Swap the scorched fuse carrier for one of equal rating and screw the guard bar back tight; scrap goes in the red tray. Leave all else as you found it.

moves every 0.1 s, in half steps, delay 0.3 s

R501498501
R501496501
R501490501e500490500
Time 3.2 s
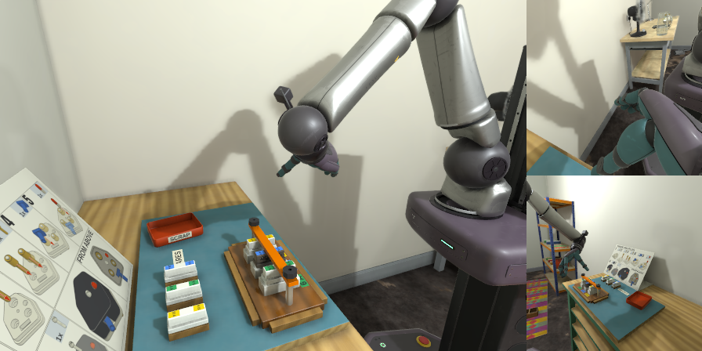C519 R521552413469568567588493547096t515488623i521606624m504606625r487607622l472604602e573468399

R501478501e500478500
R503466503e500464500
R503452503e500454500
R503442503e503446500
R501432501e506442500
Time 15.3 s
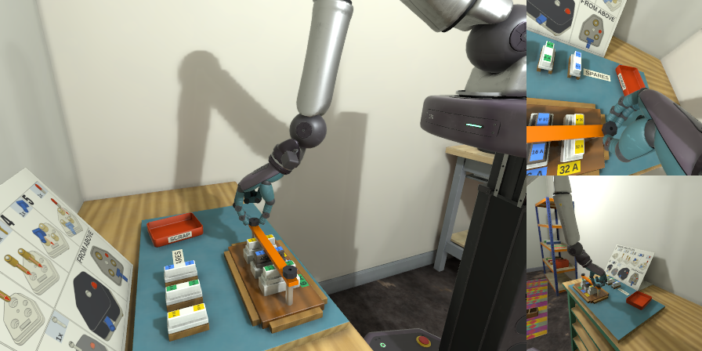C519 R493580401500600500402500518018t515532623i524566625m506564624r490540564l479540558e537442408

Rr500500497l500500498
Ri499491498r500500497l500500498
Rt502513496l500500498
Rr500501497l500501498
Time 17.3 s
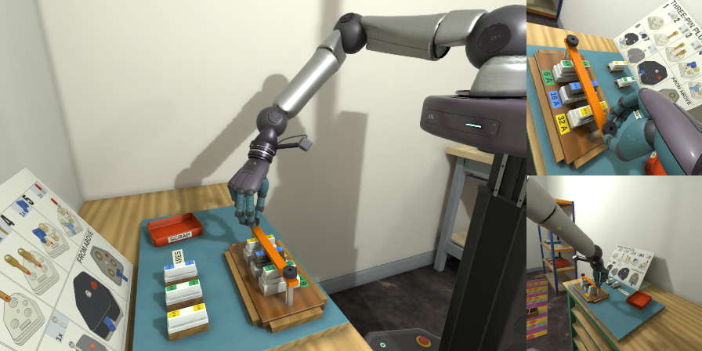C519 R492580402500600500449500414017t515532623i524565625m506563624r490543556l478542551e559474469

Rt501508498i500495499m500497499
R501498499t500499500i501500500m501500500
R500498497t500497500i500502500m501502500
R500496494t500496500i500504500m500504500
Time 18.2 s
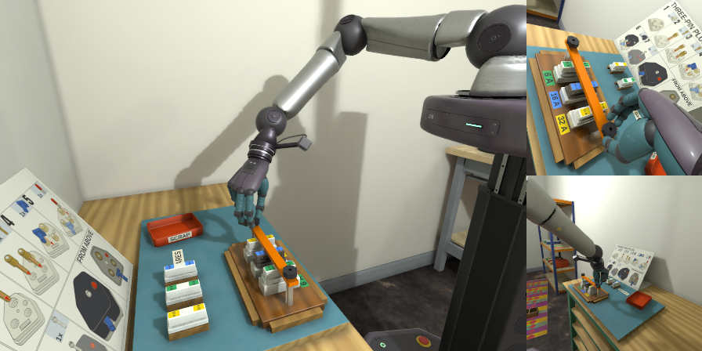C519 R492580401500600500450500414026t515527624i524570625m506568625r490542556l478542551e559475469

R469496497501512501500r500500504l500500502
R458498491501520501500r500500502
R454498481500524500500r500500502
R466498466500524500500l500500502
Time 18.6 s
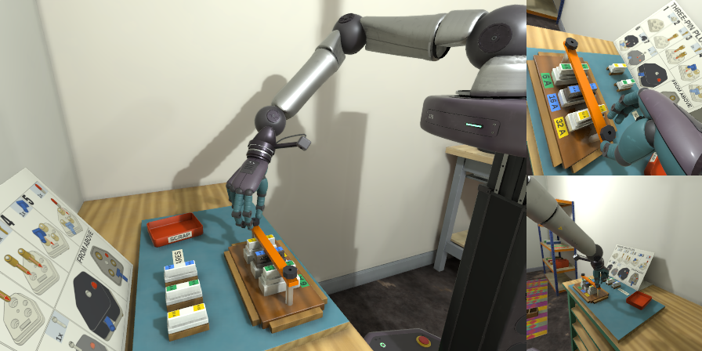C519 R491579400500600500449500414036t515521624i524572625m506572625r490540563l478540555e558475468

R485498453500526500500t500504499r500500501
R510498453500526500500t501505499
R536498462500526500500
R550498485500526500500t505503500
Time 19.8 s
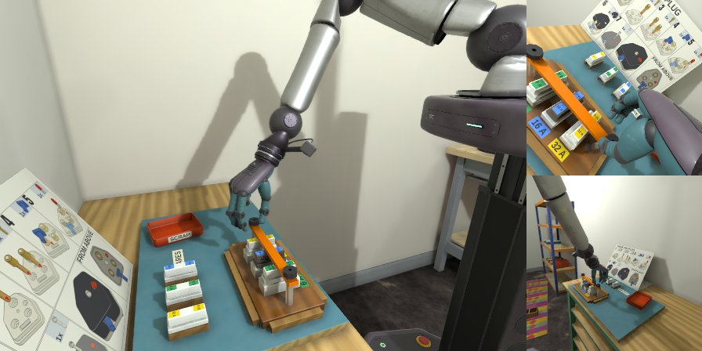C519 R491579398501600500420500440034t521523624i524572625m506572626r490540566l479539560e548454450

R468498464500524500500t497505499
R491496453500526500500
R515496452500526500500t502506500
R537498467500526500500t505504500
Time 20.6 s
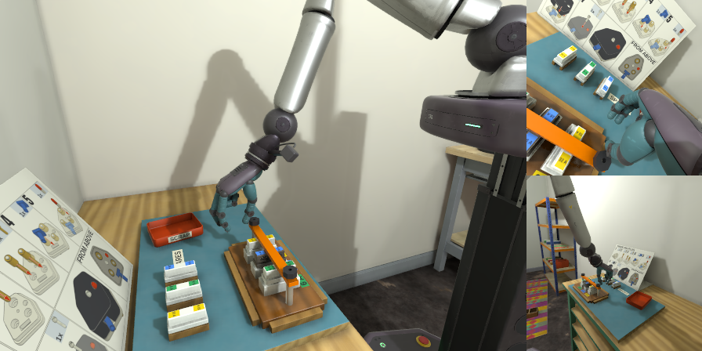C519 R484579395500600500406500465030t512527623i524572625m506572626r490540566l479539560e539446426

R494500556500526500500t498493501
R473498546500526500500t495495501
R456498532500524500500t494499500
R452498505500524500500t494503500
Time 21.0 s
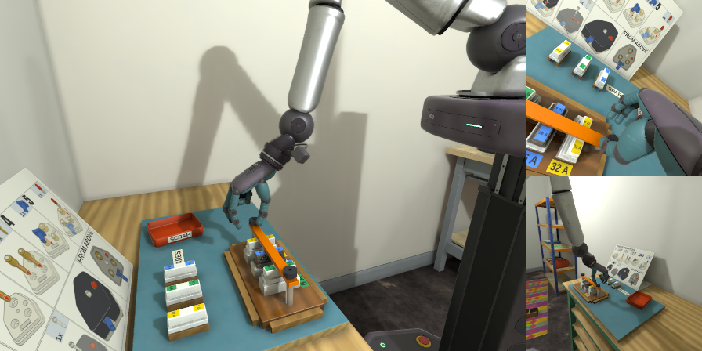C519 R490579398500600500403500477034t521524624i524572625m506572626r490540566l479539560e540444424

R455498482500524500500t496506499
R474498461501524501500t499507499
R496498450501526501500t502507499
R520498455500526500500t505504500
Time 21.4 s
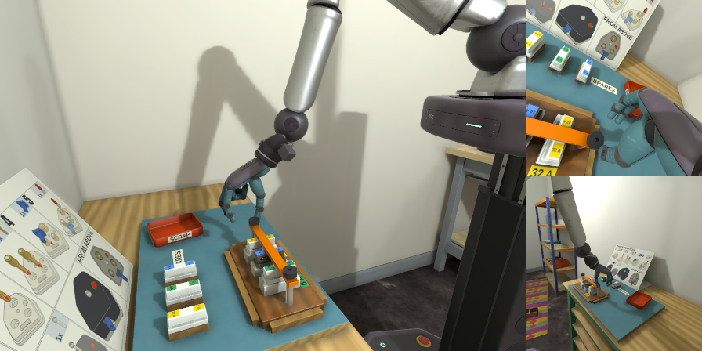C519 R485579405500600500400500491042t514515625i524572625m506572626r490540566l479539560e539444421

R543498469500526500500t506500501
R551500498500526500500t504497501
R551500520500526500500t502494501
R536500532500520500500t500494501
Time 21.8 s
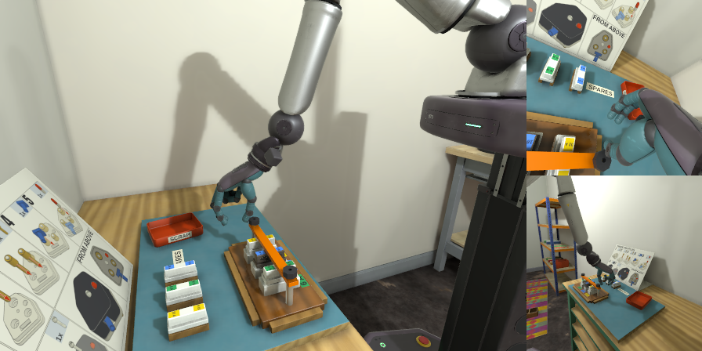C519 R482579398500600500400500506030t513527623i524572625m506572626r490540566l479539560e537443404

R522500526t497494501
Rt495495500
R504500507500502500500t495498500
Rt496499500
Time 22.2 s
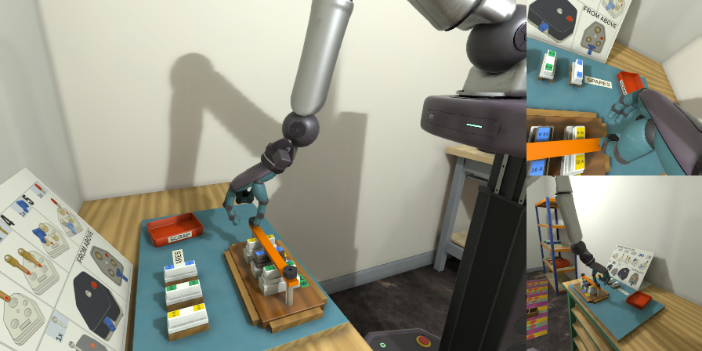C519 R489579399500600500402500518033t520524624i524572625m506572626r490540566l479539560e537441401

Rt496501500
hold
R497498511t500502500
R493498530t501503499
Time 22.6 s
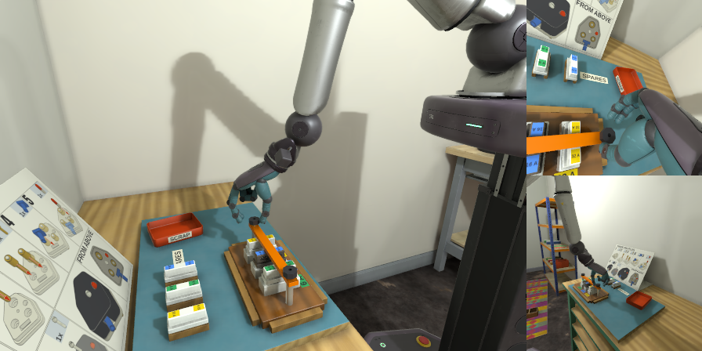C519 R490579401500600500402500520038t515519625i524572625m506572626r490540566l479539560e538441402

R478498538
R464498535
R467498532500508500500t500506499
R484496535500522500500
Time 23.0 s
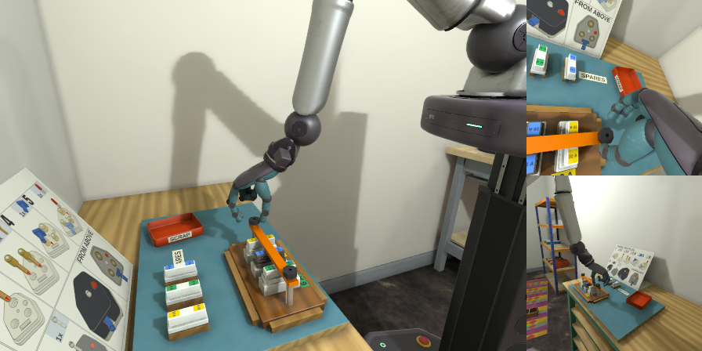C519 R490579403500600500402500520040t515518625i524572625m506572626r490540566l479539560e537441403

R518498524500534500500t502506500
R551498501500542500500t501501501
R556500471500546500500t500499501
R539502445503550500500t500498500
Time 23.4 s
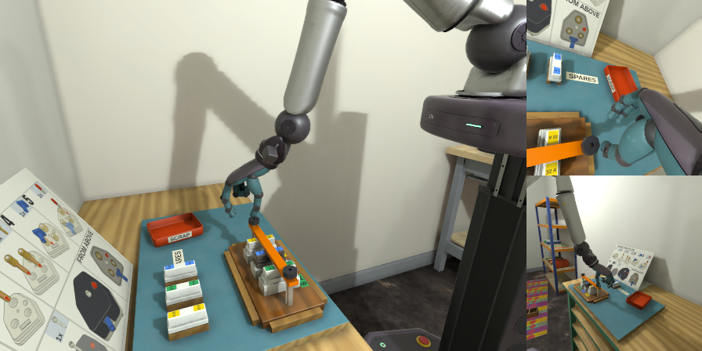C519 R485579409500600500403500526035t514523624i524572625m506572626r490540566l479539560e537442404

R518504444503542500500
R503502458
R502500479500514500500
Rt500501500i500499500m500498500
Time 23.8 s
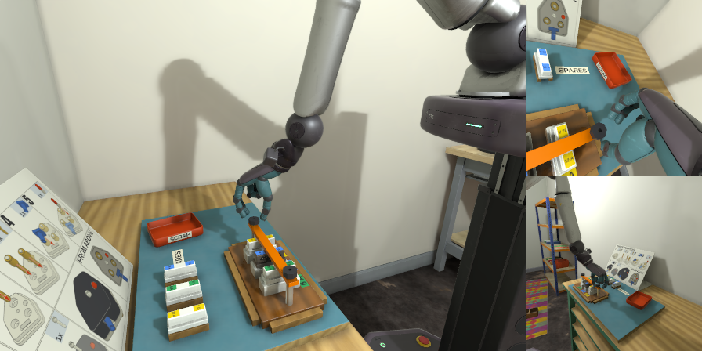C519 R492579405500600500413500549035t515522624i524572625m506572626r490540566l479539560e538442391

Rt500511500i500488500m500487500
hold
Rt500511500i500492500m500494499
Rt500499500i499498500m500498499
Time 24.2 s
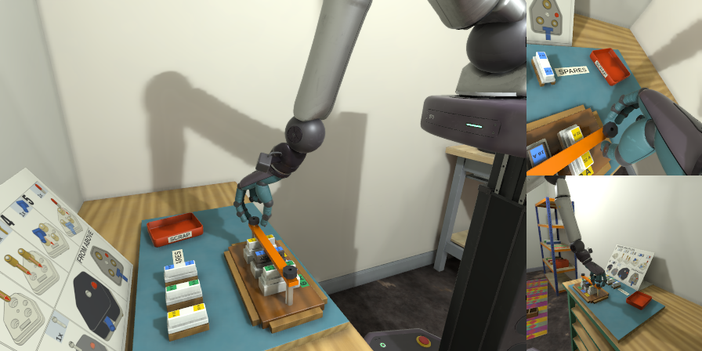C519 R492579401500600500417500556034t515522624i524571625m506571626r490540566l479539560e540443378

Rt501504499i499496499m500496498r500500499l500500499
R501500501t501509497i498494498m500493497r500500497l500500497
Rt502512496i499492497m500492497l501500497
Rr500500497
R504500501500480500500r500500497l501501497e490494547
R503500503500450500500t501511497e482488610
R501498501500424500500r500500497
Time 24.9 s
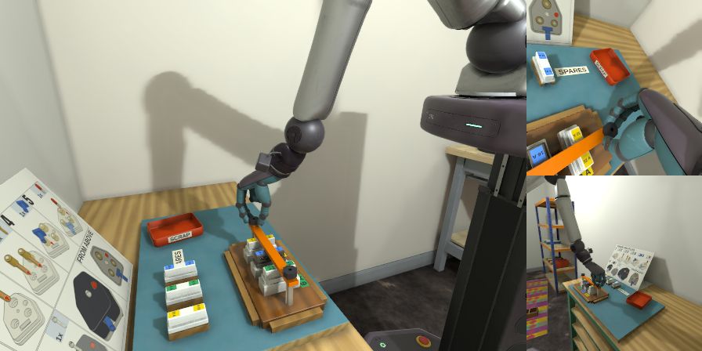C519 R492579401500600500417500556019t515530624i524563626m507563626r490540564l479539557e540443378

R501498501499404501500r500500497l500500498
R503498500497390500500
R503498500497384500500r500501497l500500498
R503498500497384500500
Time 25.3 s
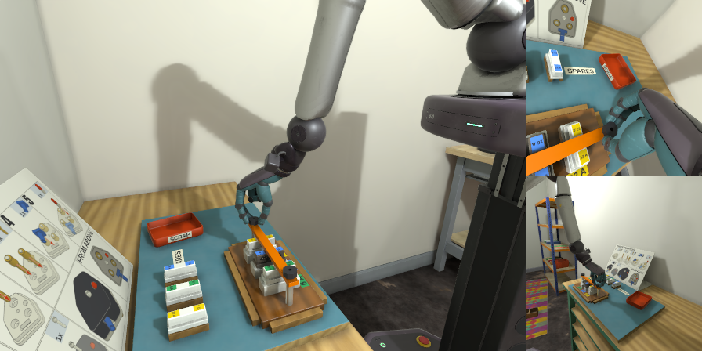C519 R492579401501600501408500540018t515530624i524563625m507563625r490540561l479540555e538442389

R504498499496390501500
R504500499496394501500r499501499l500501499
R504500501499400501500e609644766
R501498504500402503500t505512497i499496499r500501499e623692743
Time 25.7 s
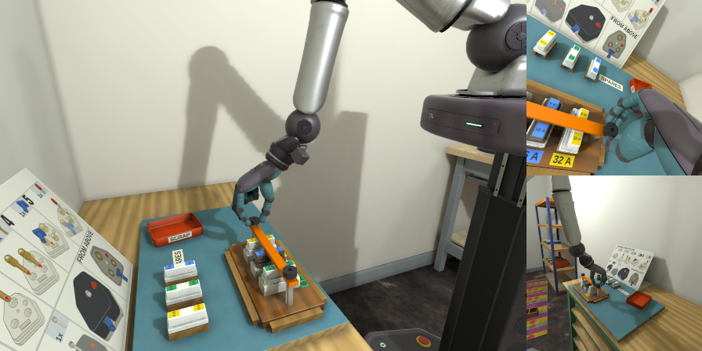C519 R492579401501600501402501482018t514530624i524563625m507563625r490541557l479540552e539442419

R499496507501404504500
R499494507499392504500r500502499l500501499
R500496506497376503500
R500496503497362500500
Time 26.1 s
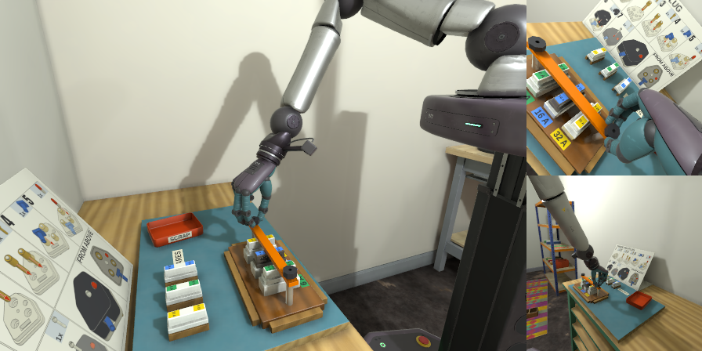C519 R492580400502600501426502433018t512529624i524561625m507563625r490542556l478541551e552459457

R501496501496354499500t500512497i499493498m499495498
R500498500497350497500e410558417
R501498499499348499500
R501498499499346499500e395518384
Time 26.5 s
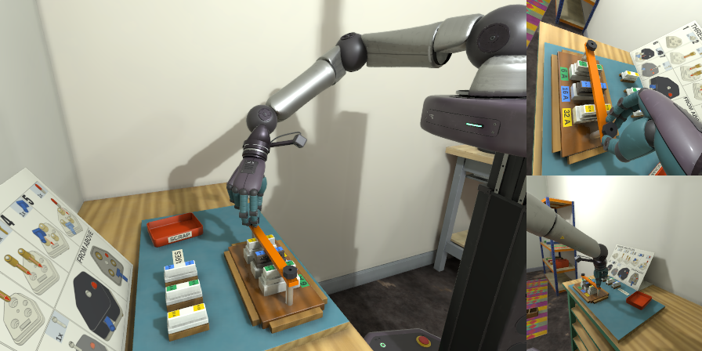C519 R492579401499600502479502402018t517530624i524564626m507562625r490543556l478542550e561489471

R501496499500346500500t499510497m500494498
R501498499501346499500
R500496497501346499500e425486383
R500496497503346500500
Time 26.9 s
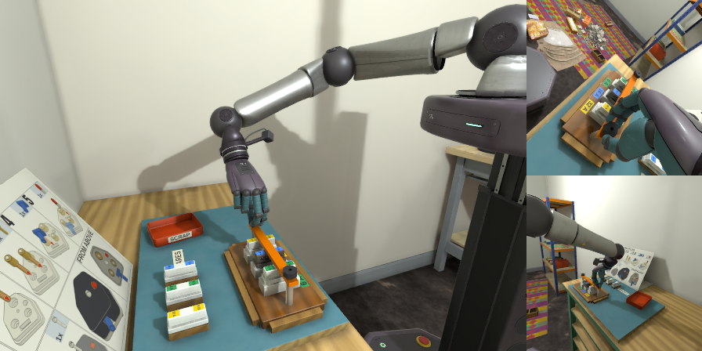C519 R492579401499600500564500423018t516531624i524564626m506563626r490543556l478542550e544496454

R500496497501350499500
R501496499501384499500e471474442
R501498499501430499500
hold
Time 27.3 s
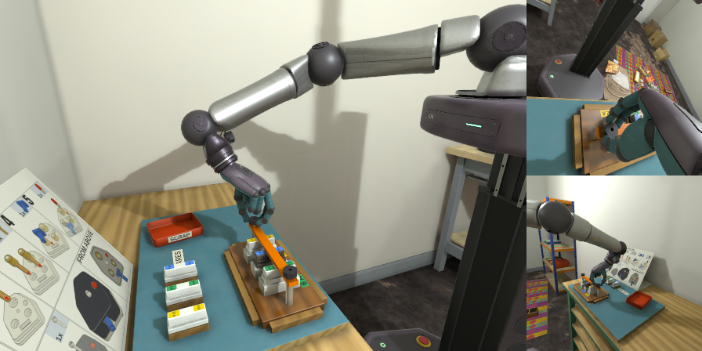C519 R492579401499600499599501485018t515530624i524564625m506563626r490543556l478542550e535494441

hold
hold
hold
R500492500
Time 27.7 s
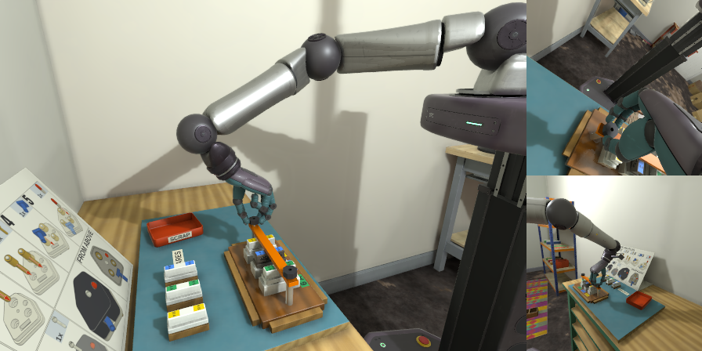C519 R492579401500600500594500534018t515530624i524563625m506563626r490543556l478542550e532491434

R500490500
R500488500t499511497
hold
hold
hold
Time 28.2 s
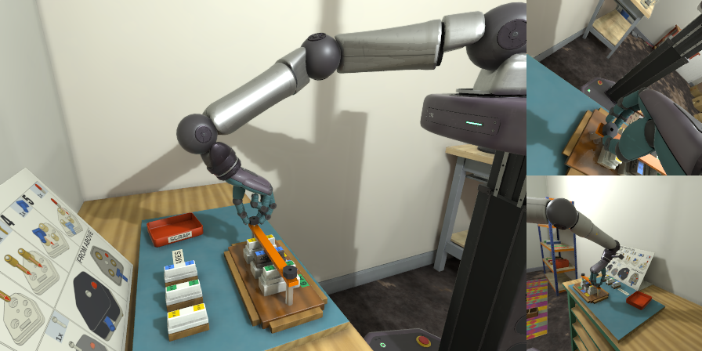C519 R491579401500600500594500535018t515530624i524564626m506563626r490543556l478542550e532491434

hold
hold
R503498500
R503502500t500508498i499494499m500495498
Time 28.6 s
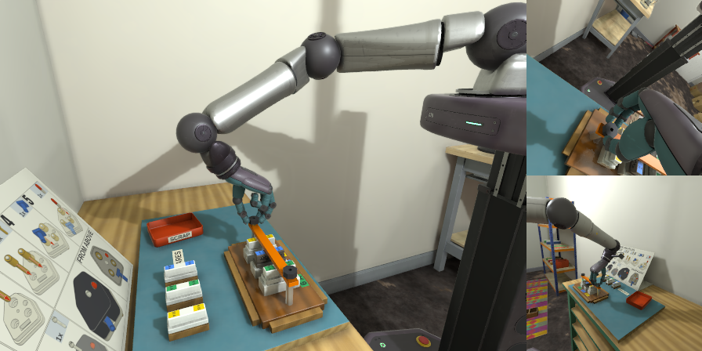C519 R491578401500600500594500535018t514530624i524564626m506563626r490543556l478542550e532491434

Rt500503499i500498499m500498499
Rt500499500i500501500m500501500
Rt500497500i500504500m500504500
R500498500t500495500i500505500m500505500
Rt500494500i500506500m500507500r500498504l500499504
Rt500496500m500505499l500499503
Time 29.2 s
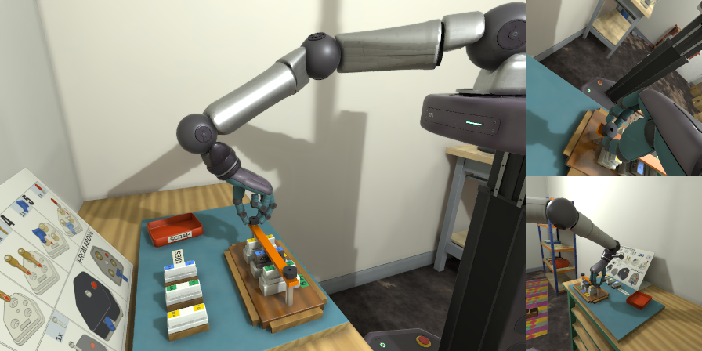C519 R492579401500600500594500535020t515529624i524564626m506564626r490543556l478542550e532491434

Ri499502500m500502499r500498507l501498506
Rt501500500r500499504l500499502
Rl500500502
R503498500500506500500r500500502l500500502
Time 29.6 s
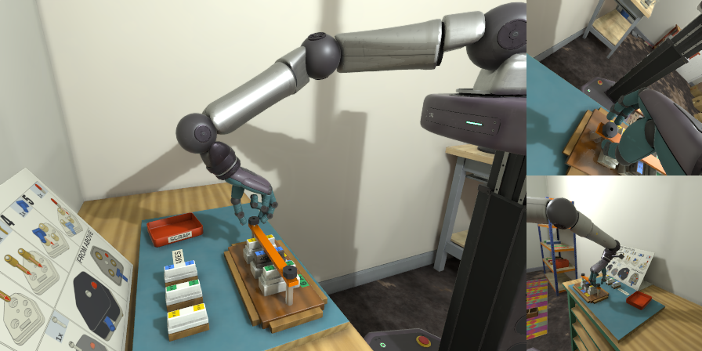C519 R491579401500600500594500535032t514523624i524570626m506571626r490542559l478541553e532491434

R503498500500540500500r500500502
R503498503500582500500r500500502e514528531
R501500504500616500500r500500502l501500502
R501500504500632500500
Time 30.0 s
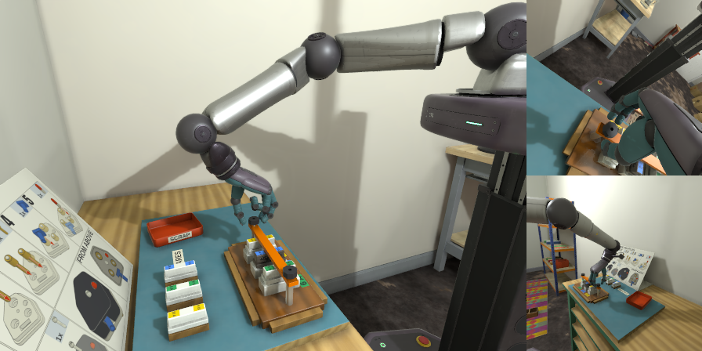C519 R491579401500600500594500535033t515523624i523571626m506571625r490541563l478540556e532491434

R503498503500638500500r500499501e553524588
R503496503500640500500l500499501
R504496501499640499500
R504496501497640500500e586504609
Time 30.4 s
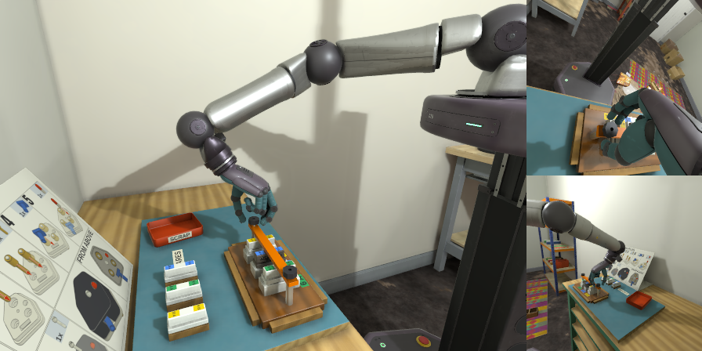C519 R491579401500600500599500486033t515523624i523571626m506571625r490541565l479540559e535494440

R503498500497640500500
R503498500499642501500e601486600
R504498499499642501500
R504498499499640501500
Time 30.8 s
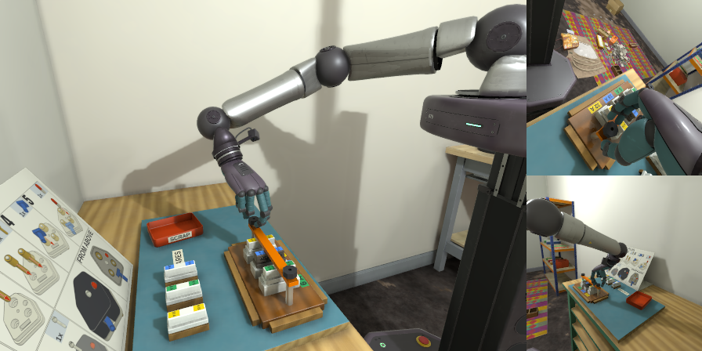C519 R491579401500600501563501422033t515523624i523571626m506571625r490540566l478539560e545496456

R506496497499634501500
R506498497499628501500
R507500496499616501500
R509500494497602500500
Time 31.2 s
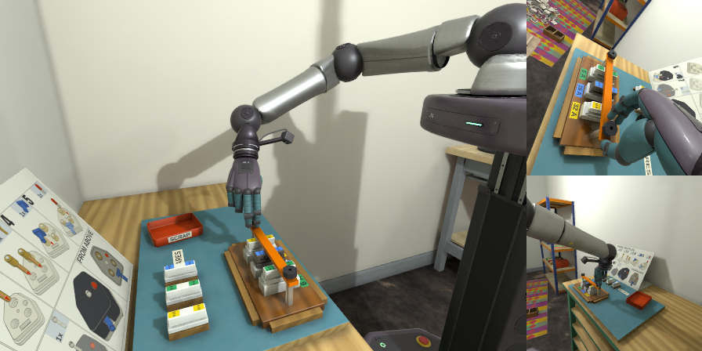C519 R491579402501600502491502400033t515523624i523571626m506571625r490540566l478539560e559491470

R507496496496592501500e396304308
R503492497497590503500e398336272
R497490503501598504500e412378253
R494490508504608504500e431416252
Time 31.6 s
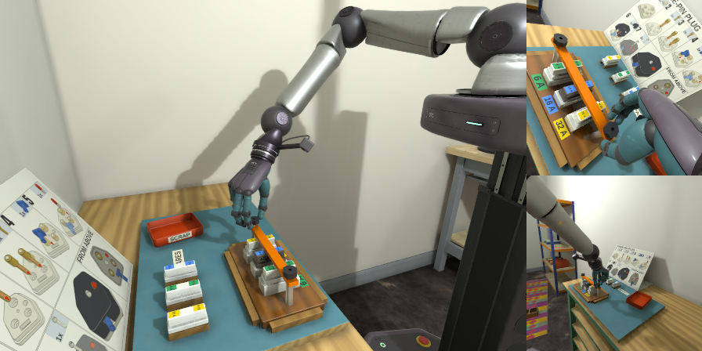C519 R493580401502600501429502430033t515523624i523571626m506571625r490540566l478539560e551459457

R494492511506614503500
R497494508506616503500
R499494504504612501500
R501498501504602501500
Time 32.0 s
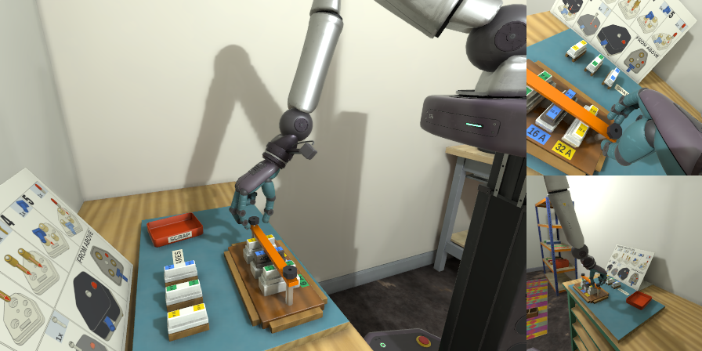C519 R493580400502600498403501475033t515523624i523571626m506571625r490540566l478539560e539443421

R504500499503592500500
R506502497501580499500
R503500494500556500500
hold
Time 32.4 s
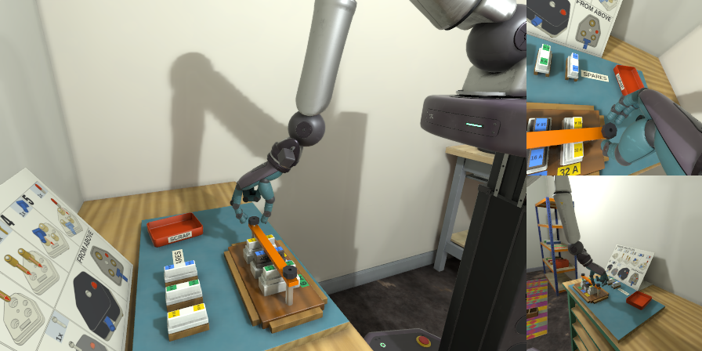C519 R492579401500600499404500527033t515523624i523571626m506571625r490540566l478539560e538441397

hold
R503504500500504497500t500506500i500492500m500493500
Rt500511500i500488500m500488500
Rt500504500i500496499m500497500
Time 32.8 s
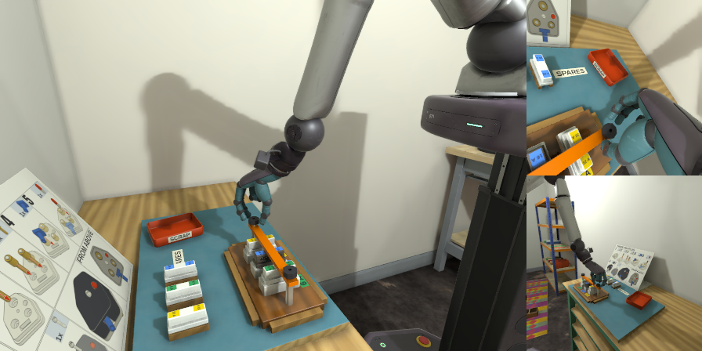C519 R492578401499600500419500559033t515523624i523571626m506571625r490540566l478539560e541443375

Rt500505499i500497499m500499499r500501499l500501499
Rt501509497i499497498m500497498r500500497l501500497
Rt501512497i499494499m500494498l501501497
R503500503500494500500t501510497i499494498r500500497
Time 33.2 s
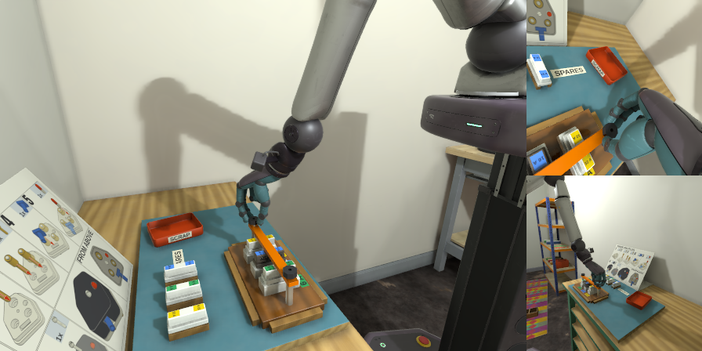C519 R492579401500600500421500561020t515529625i524563626m506564626r490540566l478539560e541444372

R504500504500470500500t501510497i499494498m500494498r500500497l501500497e482486587
R504500504500444500500t500511497i499494498m500494498r500500497l500500498e474480654
R503498503499424501500r500500497l500500498
R501496501499408501500r500500497l500500498e488490702
